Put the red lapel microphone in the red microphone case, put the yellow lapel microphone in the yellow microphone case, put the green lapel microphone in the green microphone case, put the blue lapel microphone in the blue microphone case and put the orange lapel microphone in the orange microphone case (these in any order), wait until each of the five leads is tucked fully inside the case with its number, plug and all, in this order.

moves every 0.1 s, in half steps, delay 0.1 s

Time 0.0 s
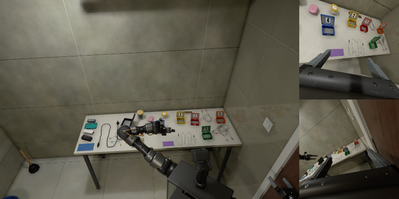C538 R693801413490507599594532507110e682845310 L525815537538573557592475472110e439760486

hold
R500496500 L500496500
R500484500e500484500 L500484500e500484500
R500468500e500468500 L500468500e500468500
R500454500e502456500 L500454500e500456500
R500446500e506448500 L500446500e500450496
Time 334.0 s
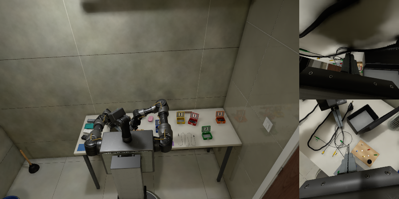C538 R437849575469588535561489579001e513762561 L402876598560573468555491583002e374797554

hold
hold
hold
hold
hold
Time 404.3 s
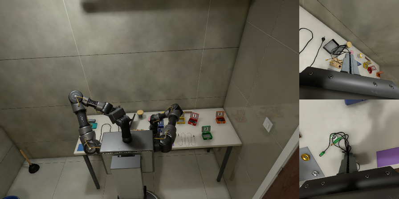C538 R494880561500600499600500502003e542773556 L417782575522559578586450513002e351708527

hold
hold
hold
hold
hold
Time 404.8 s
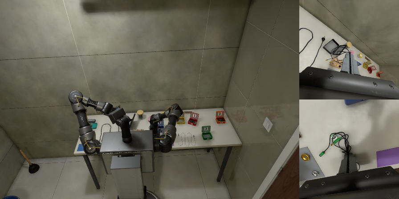C538 R494880561500600499600500502003e542773556 L417782575522559578586450513002e351708527

hold
R500482498500496500500
R500462498500492500500
R500450500500490500500
R500450500500490500500
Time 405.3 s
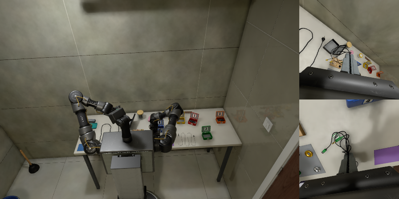C538 R494873560500600500600500506003e543768556 L417782575522559578586450513002e351708527

R500450500500490500500
R500450500500490500500
R500450500500490500500
R500450500500490500500
R498450500500490500500e498456494
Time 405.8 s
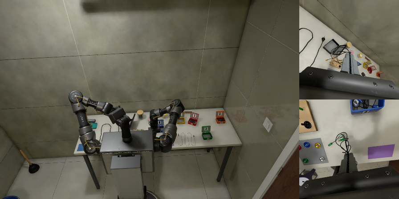C538 R494860560500600500599500515003e545758554 L417782575522559578586450513002e351708527

R500450502502490500500
R498448504504486500500
R498448508508480502500
R497438516516468501500
R495430526526458501500
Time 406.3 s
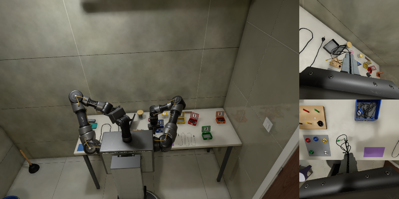C538 R494846563499600507595499532003e547747551 L417782576522559578586450513002e351708527

R494424534534450498500
R492426536538446496500e511444473
R492426538540446492500
R492426540542446490500
R492424540541448486500
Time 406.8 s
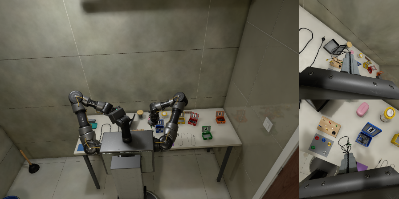C538 R492826572493592538569477569003e550733545 L417782575522559578586450513002e351708527

R494426538543450482500
R494426538545452478500
R492430538543456476500
R492440532537464478500e499476486
R495454524527474483500e500482490
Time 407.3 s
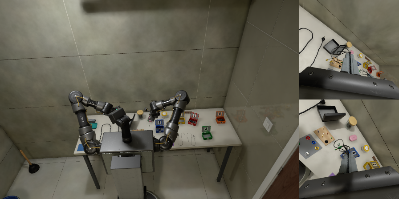C538 R490808582487575565530440574003e551726540 L417782575522559578586450513002e351708527

R497474514517484489500e500490494
hold
R500500500
hold
hold
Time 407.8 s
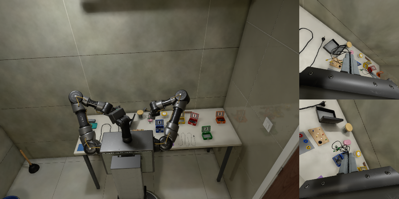C538 R489805584486570570522434571003e551724539 L417782575522559578586450513002e351708527

hold
hold
hold
hold
hold
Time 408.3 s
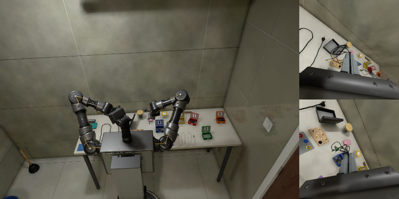C538 R489805584486570570522434571003e551724539 L417782575522559578586450513002e351708527

hold
B499500496
B497500490
B495500482
B493500475
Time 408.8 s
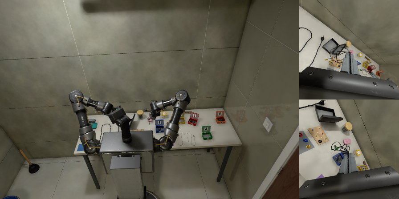C538 R493805582488571570524434571003e553724535 L420782575524559577586450511002e353708528

R504500498 L504498498 B491500468
R504500498 B489500462
B487501456
B486501449
R502498498 B484501444
